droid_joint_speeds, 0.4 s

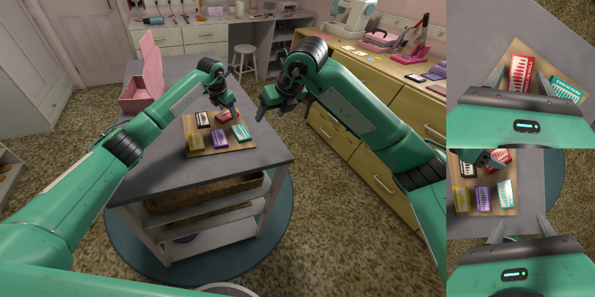R joints 72 25 -54 103 -116 103 36, 629 -75 949, 33 17 -93, 47 -88 0, 68. L joints 68 13 -51 64 -123 86 -7, 793 70 840, 27 -26 -93, -70 -71 0, 70. Torso joints 505. Base. Head 7 46. Camera 136 10 1297, 69 9 -72, 12 -99 0

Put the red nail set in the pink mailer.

[0.00, 0.00, 0.00, 0.00, 0.00, 0.00, 0.00, 0.38, -0.02, -0.01, -0.01, -0.01, -0.01, -0.03, 0.00, 0.42, 0.000, 0.000, 0.000, 0.000, 0.00, 0.00]
